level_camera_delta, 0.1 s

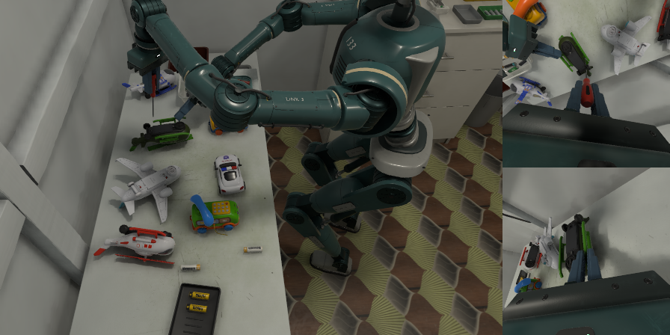R -233 788 831, -68 50 -53, -28 49 82, 6. L -265 603 750, -18 98 -2, -52 -11 -85, 17. Base. Camera 1614, 0 79 62, 100 0 0

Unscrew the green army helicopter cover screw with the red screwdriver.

R500500500500500500494 L500500500500500500492 B500500500
